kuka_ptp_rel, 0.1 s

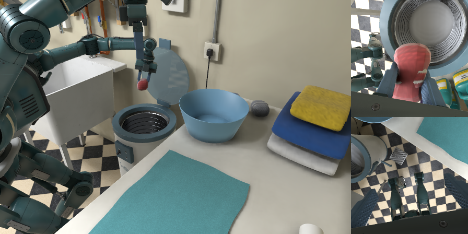R joints 144 0 -142 37 -23 111 -156, 498 -116 1222, 0 0 -100, 0 -100 0, 110. L joints 95 46 -94 59 102 -104 -81, 525 370 887, -24 -9 -97, 97 -11 -23, 35. Torso joints 286. Camera 472 -826 1433, 16 83 -54, 98 -18 2

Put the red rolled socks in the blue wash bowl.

L: PTP_REL {A1 0.70, A2 -0.10, A3 0.24, A4 0.97, A5 -0.61, A6 -0.11, A7 -0.44}
L: GRIP(33.6)
